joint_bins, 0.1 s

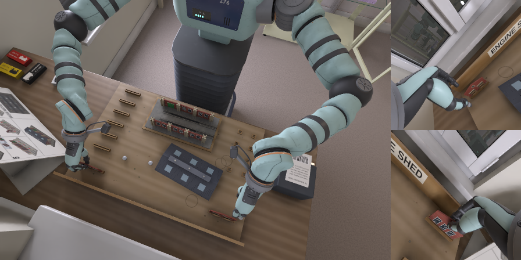R joints 73 50 -59 74 66 -64 65, 697 -231 78, 7 0 -100, 100 0 7, 1, tips 13 31 105, 18 44 106, 3 44 106. L joints 78 61 -59 86 80 -75 67, 661 254 148, 0 0 -100, -100 0 0, 20, tips 13 -17 104, 13 -62 106, 6 -36 62. Torso joints 185. Base. Camera 747 132 758, -39 -9 -92, -33 94 4

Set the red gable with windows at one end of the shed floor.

129 129 128 129 129 126 129 0 129 132 126 128 126 126 128 127 127 128 128 128 128 128 128 128 66 128 128 128 128 128 128 128 128 128 128 128 128 128
